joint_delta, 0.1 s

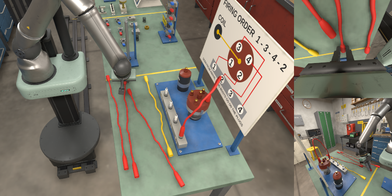R joints -67 33 -8 117 43 52 36, 154 411 18, -50 8 -86, -17 -99 1, 17. Torso joints 471. Base. Camera 978 342 832, -64 14 -76, 21 98 1

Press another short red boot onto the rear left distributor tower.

R494493497504495492503484 B500500500
